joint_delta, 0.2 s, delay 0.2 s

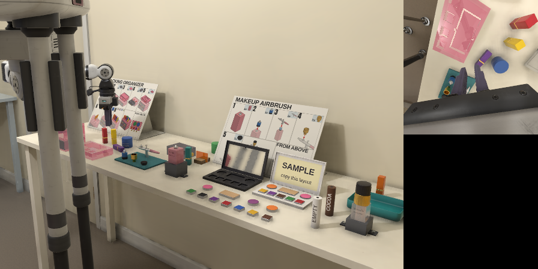R joints -34 91 91 122 89 89 8, 606 -187 940, -1 0 -100, 100 -10 -1, 18. Torso joints 687. Base. Camera -1147 -452 1364, 96 -8 -27, -8 -100 1

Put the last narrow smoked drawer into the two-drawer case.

R656498508433503491289500 B500500500
